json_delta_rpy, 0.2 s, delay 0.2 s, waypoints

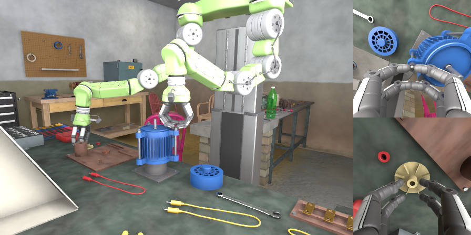R 564 -482 26, 10 -10 -99, 72 70 0, 31, tips 19 -24 147, 18 23 147, -18 24 147, -18 -24 147. L 475 59 173, -7 -4 -100, 45 -89 0, 6, tips 19 11 131, 18 -11 131, -18 -6 129, -18 5 129. Base. Camera 1076 573 356, -75 -64 -18, -65 76 1

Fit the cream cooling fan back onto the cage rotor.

{"right": {"position": {"x": 1.3, "y": -1.2, "z": 0.3}, "rotation": {"roll": -0.1, "pitch": 0.0, "yaw": 0.3}, "grip": 0.26, "thumb": {"thumb_x": 0.0, "thumb_y": -0.4, "thumb_z": 0.4}, "index": {"index_x": 0.0, "index_y": 0.2, "index_z": -0.3}, "middle": {"middle_x": 0.0, "middle_y": 1.2, "middle_z": 0.2}, "ring": {"ring_x": 0.0, "ring_y": -0.8, "ring_z": 0.2}}, "left": {"position": {"x": -1.1, "y": 4.3, "z": 0.0}, "rotation": {"roll": -0.1, "pitch": 0.6, "yaw": -21.7}, "grip": 0.00, "thumb": {"thumb_x": -0.1, "thumb_y": -12.6, "thumb_z": -9.0}, "index": {"index_x": 0.0, "index_y": 20.3, "index_z": -13.2}, "middle": {"middle_x": 0.0, "middle_y": 15.0, "middle_z": -10.0}, "ring": {"ring_x": 0.0, "ring_y": -14.9, "ring_z": -10.0}}, "base": {"forward": -0.6, "left": -0.3, "turn_left": 0.0}}
